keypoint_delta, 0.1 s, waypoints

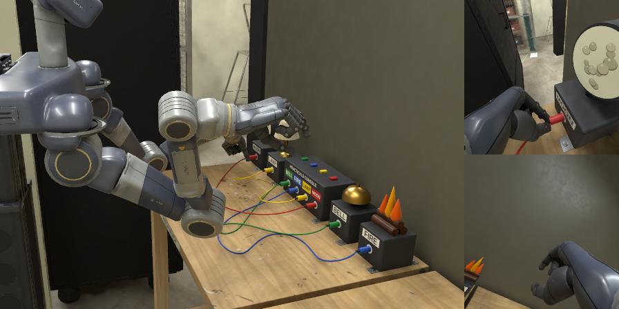R 128 286 903, 71 69 15, 67 -72 15, 14, tips 15 26 124, 15 68 125, 7 43 74, -10 40 66, -22 39 59. L 63 633 1783, 45 87 18, 36 0 -93, 0, tips 16 -36 126, 23 -51 126, 7 -44 65, -10 -41 58, -21 -40 53. Base. Camera 676, 1 33 94, 100 -2 0

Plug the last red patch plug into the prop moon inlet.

R502500501499501499499501499t500499500i500500500m500500499r500500499l501501500 L512500500503498498504498498t500480493i496515493m500500500r500499499l500500500 B500500501
